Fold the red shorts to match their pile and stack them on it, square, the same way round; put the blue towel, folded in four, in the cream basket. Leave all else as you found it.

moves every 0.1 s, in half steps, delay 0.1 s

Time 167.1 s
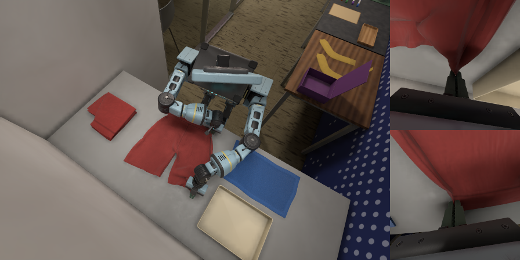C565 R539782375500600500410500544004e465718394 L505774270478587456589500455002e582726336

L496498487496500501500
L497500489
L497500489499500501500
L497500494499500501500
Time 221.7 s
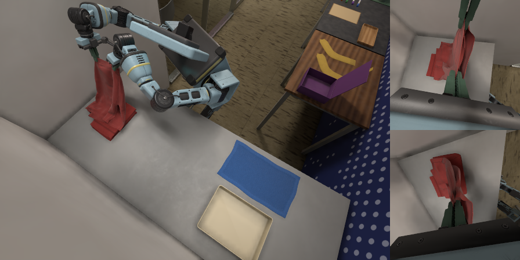C565 R367690446501596471554524581004e390678523 L396690428449585508553524581003e466678370

hold
hold
hold
hold
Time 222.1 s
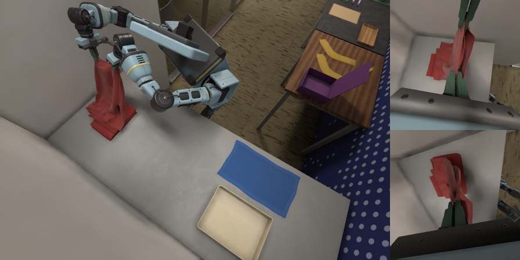C565 R367690446501596471554524581004e390678523 L396690428449585508553524581003e466678370

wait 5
R501506501 L503504500
R503514503 L503512500501500499500
R506528503503500500500 L504528501503500497500e501510490
R507540504504500499500 L507538501503500497500
R509544503506500497500 L509544503504500499500
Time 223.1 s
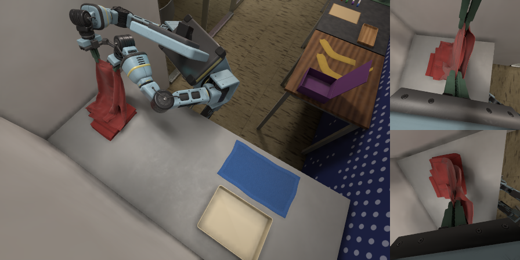C565 R367693446500596472554524581004e390679524 L396693428450586509553523581003e466679369

R509544503 L507544501504500499500
R509544503504500499500 L507544501503500497500
R509546503504500499500 L509544503503500497500
R509544503504500499500 L509544503504500496500
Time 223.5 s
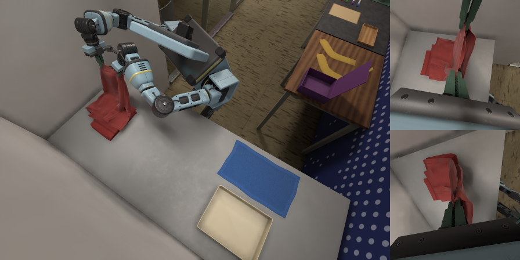C565 R369703447502597475554520582004e389684527 L398702428451586511554520582003e466685366

R509542503503500497500 L507542501
R506532503503500497500 L506532500503500497500
R503522503 L503520500
hold
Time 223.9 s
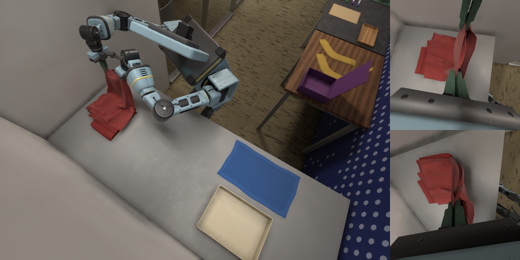C565 R371712447503597477554518582004e389687528 L399711429453587513554517582003e467691364

L501502501
hold
hold
hold
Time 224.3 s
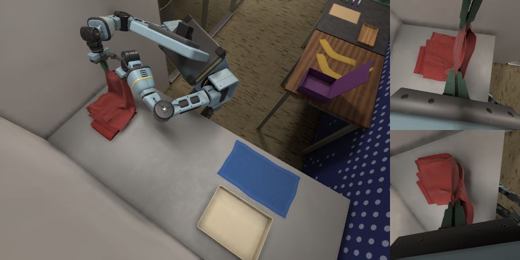C565 R371713448503597477554517582004e389688528 L399712429453587513554517582003e467692364

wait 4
R500494500 L501492499
R500480500e500494494 L501480499501500501500e501496504
R503462500e500486492 L501464501e500490508
R500450500500500503500e501478490 L501450501e500478514
R501444501e501474487 L503444500500500500500e502470516
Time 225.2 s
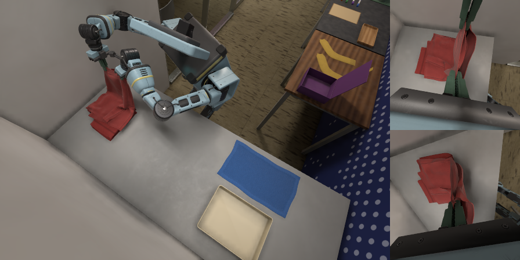C565 R371708447503597477554518582004e389686527 L400708429452587513554517582003e467690365

R500444500e506466491 L501442501499500501500e506462514
R501452501e507462496 L501450501e507460513
R500454500e508462497 L500454500e510462510
R500458500499500501500e510462498 L503458500e511464508
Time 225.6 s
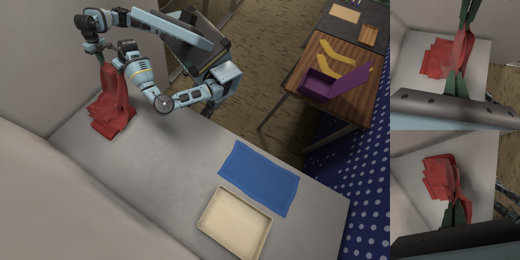C565 R371697448502597477554518582004e390679525 L400696429452587512554518582003e467683368

R501460501e511462500 L503460500e513462510
R501458501e513460498 L500458500500500503500e514462511
R500460500e516458496 L500458500e517462514
R500460500e518456496 L501458501500500500500e520460517
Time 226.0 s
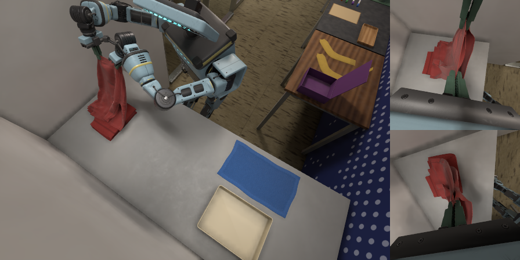C565 R371687448502597476554519582004e392671525 L400687429451586512554519582003e470675370

R500462500e521456493 L500462500e521462521
R499476499e524462493 L499474499501500499500e523470522
R497494497503500497500e521474490 L499492499503500497500e521486521
R496508499e511494491 L497506497504500496500e510506515
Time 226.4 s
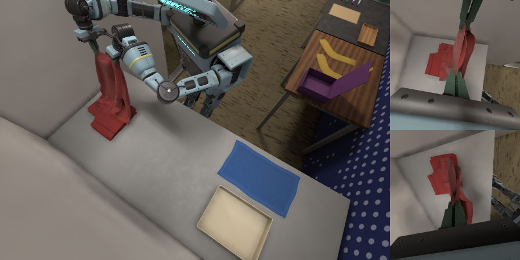C565 R371679448502597476554519582004e397661524 L400679429451586512554519582003e474667374

R499512499 L497512497
hold
R499490501 L501490501499500501500
R501490501500500500500
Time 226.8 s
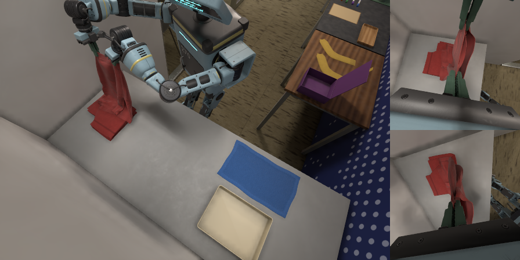C565 R371682447504597477554517582004e398661523 L399681428453587514554516583003e476668376

hold
hold
hold
hold
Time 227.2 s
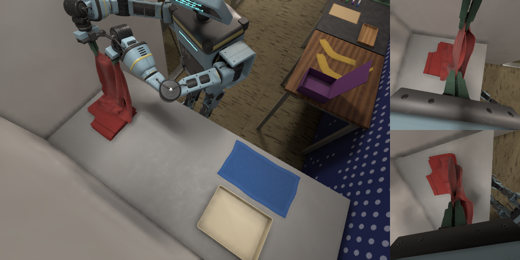C565 R371681447504597477554517582004e398661522 L399680429453587513554517582003e476668376

hold
hold
hold
hold
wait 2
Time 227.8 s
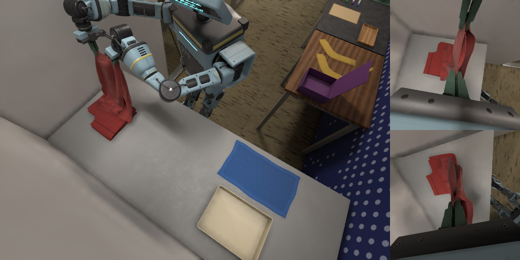C565 R371681447504597477554517582004e398661522 L399680429453587513554517582003e476668376

hold
R500492497 L501492496
R500484492499500499500 L503484491499500499500
R503470483496500499500 L503470483494500497500
R503460477494500497500e501472482 L503460477493498496500
R502452472493498496500e503460477 L504452473493498496500
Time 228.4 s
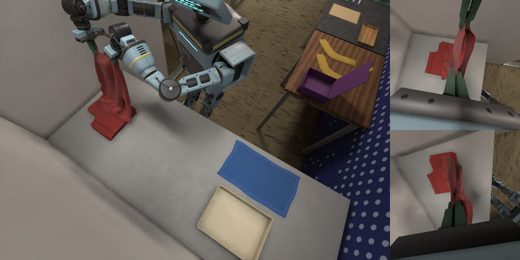C565 R371678446505597476554518582004e398659520 L400677427454588512554518582003e476665376

R501448470491498497500 L504448470491498497500
R501446467491498497500 L502446469490498496500
R502446469491498497500 L502448469490498496500
R502446469493500496500 L504448470491498494500
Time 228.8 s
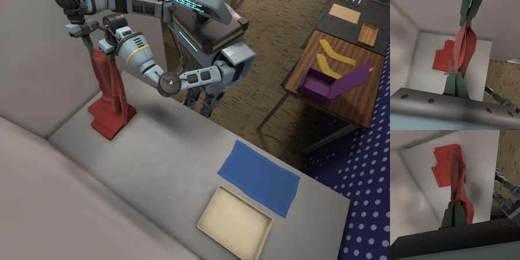C565 R371667439508595470554521582004e399652515 L400666420456590505554521582003e476656377

R502446469493500496500 L504448470491498494500e509446506
R501448470491498497500 L504450470491498497500e513440501
R501454473493498499500 L504456473491498497500e513450504
R501466482496500499500 L503466480494500497500
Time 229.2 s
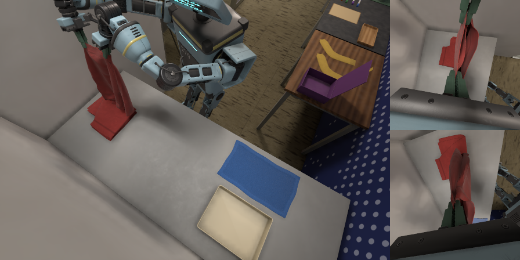C565 R372656433511593465553524581004e400646507 L401656414459591499553525581003e477645378

R500478489496500499500 L503480489496500499500
L500492494
R500496500
hold
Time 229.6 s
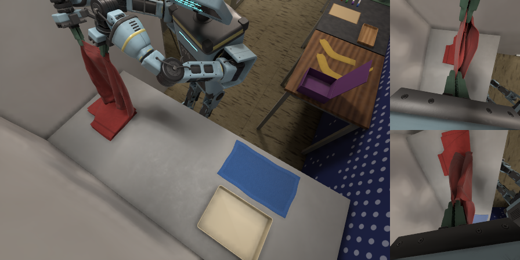C565 R372651430512592462553526581004e402643503 L401651411460592496553527580003e478641379

L501498501
hold
hold
hold
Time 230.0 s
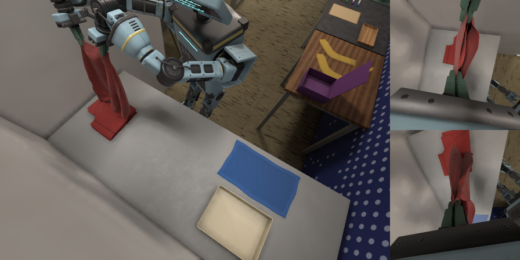C565 R372651430512592462553526580004e402643503 L401651411460592496553527580003e478641379

hold
hold
hold
hold
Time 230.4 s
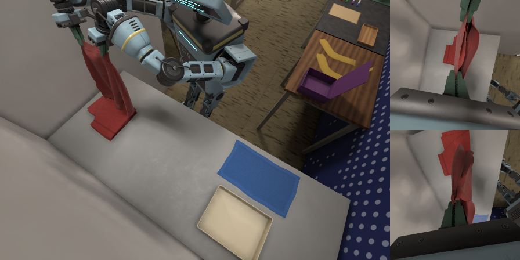C565 R372651430512592462553526580004e402643503 L401651411460592496553527580003e478641379

hold
hold
hold
hold
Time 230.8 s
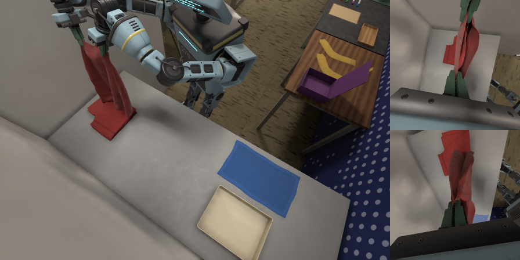C565 R372651430512592462553526580004e402643503 L401651411460592496553527580003e478641379

hold
hold
hold
hold
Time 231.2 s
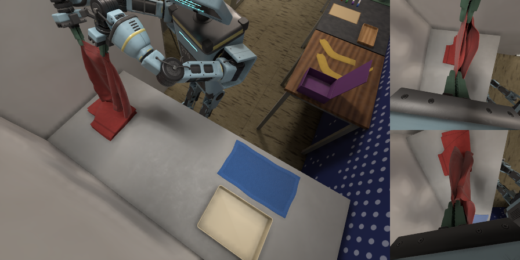C565 R372651430512592462553526580004e402643503 L401651411460592496553527580003e478641379

hold
hold
hold
hold
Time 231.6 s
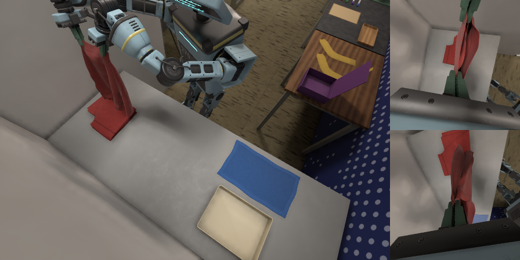C565 R372651430512592462553526580004e402643503 L401651411460592496553527580003e478641379

hold
hold
hold
hold
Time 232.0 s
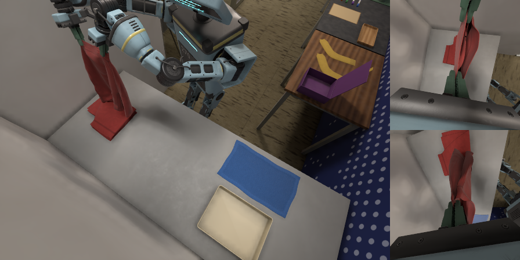C565 R372651430512592462553526580004e402643503 L401651411460592496553527580003e478641379

hold
hold
hold
hold
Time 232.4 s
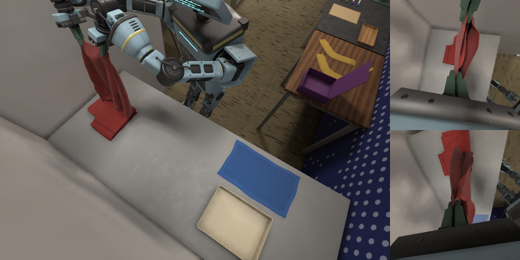C565 R372651430512592462553526580004e402643503 L401651411460592496553527580003e478641379

hold
hold
hold
hold
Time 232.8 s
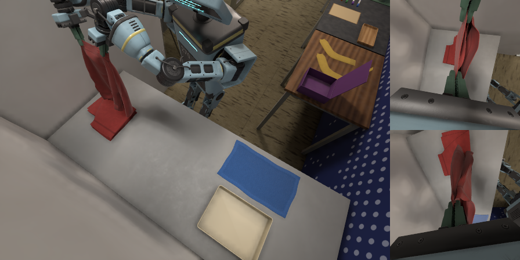C565 R372651430512592462553526580004e402643503 L401651411460592496553527580003e478641379

hold
hold
hold
hold
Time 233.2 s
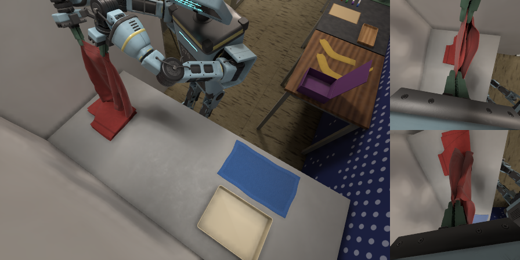C565 R372651430512592462553526580004e402643503 L401651411460592496553527580003e478641379

hold
hold
hold
hold
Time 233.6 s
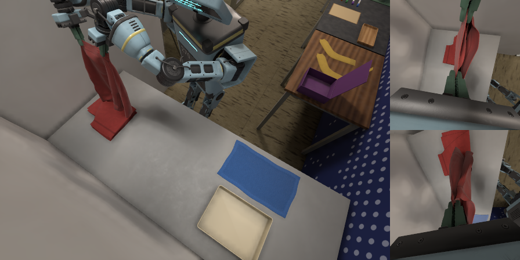C565 R372651430512592462553526580004e402643503 L401651411460592496553527580003e478641379

hold
hold
hold
hold
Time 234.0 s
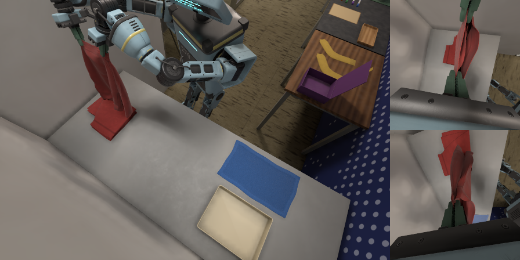C565 R372651430512592462553526580004e402643503 L401651411460592496553527580003e478641379

hold
hold
hold
hold
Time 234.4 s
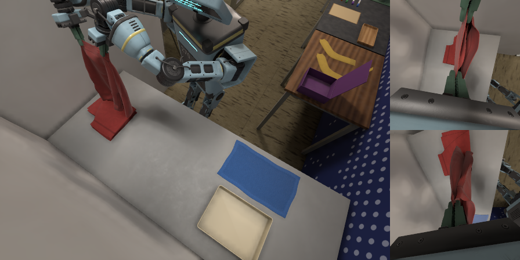C565 R372651430512592462553526580004e402643503 L401651411460592496553527580003e478641379

hold
hold
hold
hold
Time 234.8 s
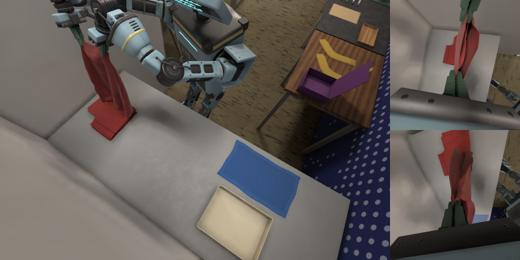C565 R372651430512592462553526580004e402643503 L401651411460592496553527580003e478641379

hold
B499501504
B498506516
B495512532
B493518548
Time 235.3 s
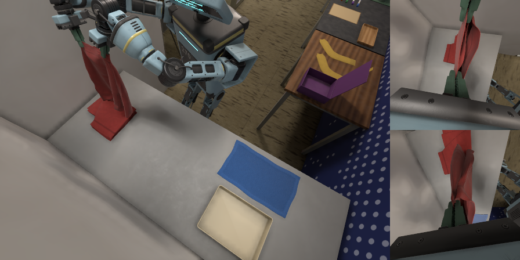C565 R374651425514592462551526582004e402643501 L403651407460592494551527582003e481641378

B491522560
R504498496501500501500 B490525567
B489525569
B490524567
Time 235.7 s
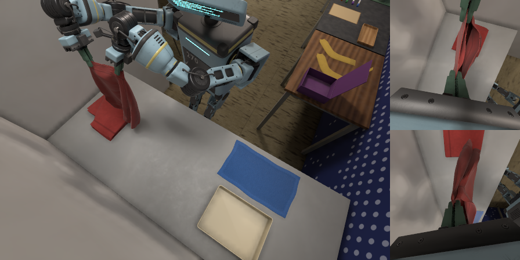C565 R393651393520592466535526590004e406643475 L425651381462592488535527590003e504641368

B491522560
B493518549
B495512534
B498506517
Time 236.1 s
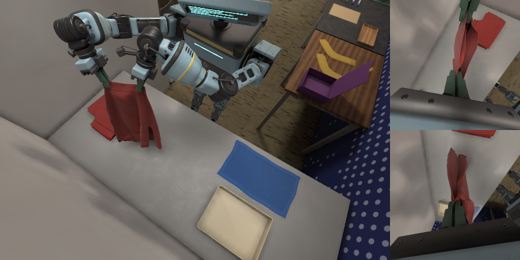C565 R416651368525592470520526595004e415643449 L449651361464592482520527594003e531641361

hold
hold
hold
R503498500
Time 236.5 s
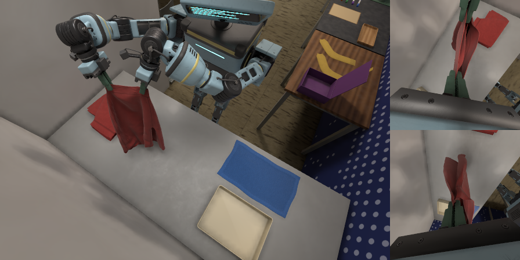C565 R417651367526592470518526595004e417643445 L451651360465592481518527595003e535641361

hold
hold
hold
hold
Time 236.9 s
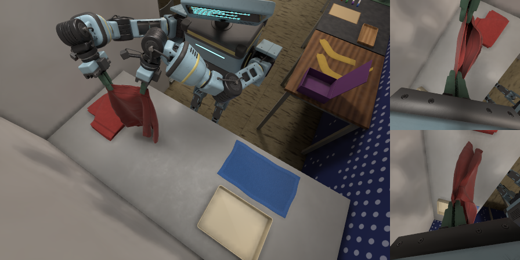C565 R417651366526592470518526595004e417643445 L451651360465592481518527595003e535641361

hold
hold
hold
hold
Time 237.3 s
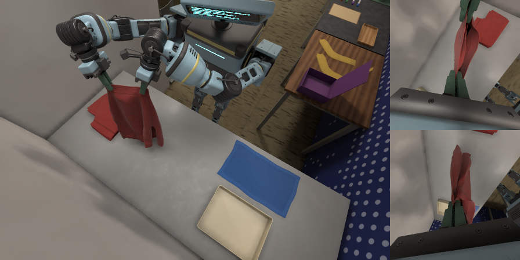C565 R417651366526592470518526595004e417643445 L451651360465592481518527595003e535641361

hold
hold
hold
hold
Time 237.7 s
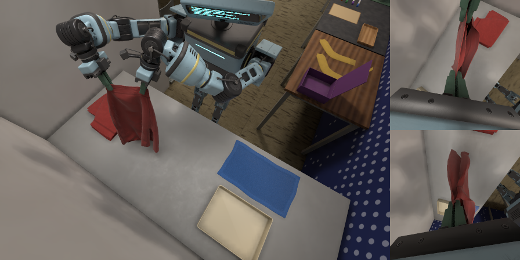C565 R417651366526592470518526595004e417643445 L451651360465592481518527595003e535641361

hold
hold
hold
hold
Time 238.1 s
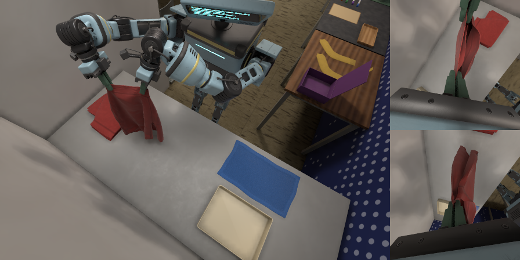C565 R417651366526592470518526595004e417643445 L451651360465592481518527595003e535641361

hold
hold
hold
hold
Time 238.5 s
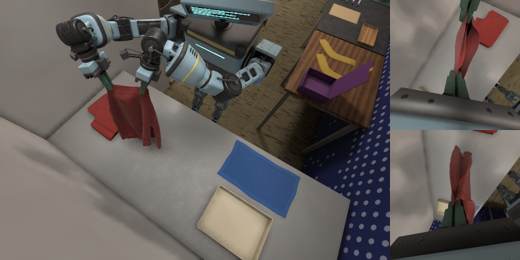C565 R417651366526592470518526595004e417643445 L451651360465592481518527595003e535641361

hold
hold
hold
hold
